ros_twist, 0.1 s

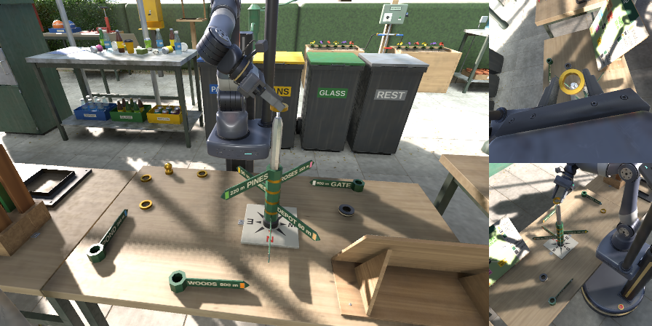R 451 204 477, -9 76 -64, 99 11 0, 49. Base. Camera 1167 200 729, -84 -11 -54, -13 99 0

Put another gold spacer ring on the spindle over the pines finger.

twist: {linear: {x: -0.006, y: -0.013, z: -0.072}, angular: {x: 0.00, y: 0.00, z: 0.00}}
gripper: {position: 0.037}
cmd_vel: {linear: {x: 0.000, y: 0.000}, angular: {z: 0.00}}
